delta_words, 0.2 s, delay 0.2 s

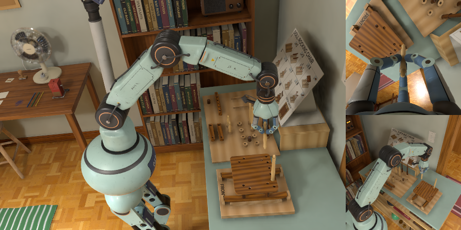R 227 905 962, 1 100 2, 95 -1 33, 8, tips 0 -12 146, 10 6 146, -10 5 146. Base. Camera 1165, -9 63 77, 99 15 0

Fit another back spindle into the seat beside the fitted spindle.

R right 1 up 2 near 94 ccw 9 close 8t500510495i485491491m515491491 B500500500
